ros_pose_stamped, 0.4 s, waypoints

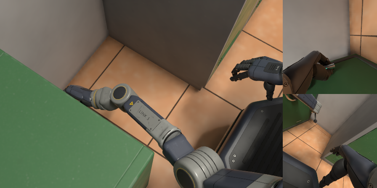R 272 -117 298, 0 0 -100, 100 0 0, 96, tips 15 -12 123, 21 106 124, 4 106 125, -13 107 122, -28 104 102. L 722 232 183, 32 77 -55, -92 39 1, 0, tips 16 -46 121, 22 -51 125, 5 -42 121, -8 -30 109, -26 -51 108. Camera 333 372 1187, 20 -30 -93, -83 -56 0
right_pose: {position: {x: 0.2720, y: -0.1169, z: 0.2979}, orientation: {x: -0.707, y: -0.707, z: 0.001, w: 0.000}}
right_gripper: {position: 0.0960}
right_thumb: {thumb_x: 0.0149, thumb_y: -0.0120, thumb_z: 0.1231}
right_index: {index_x: 0.0211, index_y: 0.1056, index_z: 0.1242}
right_middle: {middle_x: 0.0039, middle_y: 0.1063, middle_z: 0.1253}
right_ring: {ring_x: -0.0126, ring_y: 0.1067, ring_z: 0.1216}
right_little: {little_x: -0.0282, little_y: 0.1043, little_z: 0.1022}
left_pose: {position: {x: 0.7221, y: 0.2323, z: 0.1830}, orientation: {x: -0.485, y: 0.733, z: 0.267, w: 0.395}}
left_gripper: {position: 0.0000}
left_thumb: {thumb_x: 0.0157, thumb_y: -0.0465, thumb_z: 0.1207}
left_index: {index_x: 0.0223, index_y: -0.0507, index_z: 0.1251}
left_middle: {middle_x: 0.0052, middle_y: -0.0423, middle_z: 0.1206}
left_ring: {ring_x: -0.0081, ring_y: -0.0300, ring_z: 0.1086}
left_little: {little_x: -0.0263, little_y: -0.0514, little_z: 0.1082}

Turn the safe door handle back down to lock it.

right_pose: {position: {x: 0.2717, y: -0.1172, z: 0.2978}, orientation: {x: -0.707, y: -0.707, z: 0.000, w: 0.000}}
left_pose: {position: {x: 0.7376, y: 0.2209, z: 0.1978}, orientation: {x: -0.487, y: 0.736, z: 0.258, w: 0.394}}
left_gripper: {position: 0.0004}
left_thumb: {thumb_x: 0.0203, thumb_y: -0.0741, thumb_z: 0.1056}
left_index: {index_x: 0.0186, index_y: -0.0311, index_z: 0.1152}
left_middle: {middle_x: 0.0047, middle_y: -0.0428, middle_z: 0.1206}
left_ring: {ring_x: -0.0120, ring_y: -0.0444, ring_z: 0.1201}
left_little: {little_x: -0.0274, little_y: -0.0520, little_z: 0.1085}
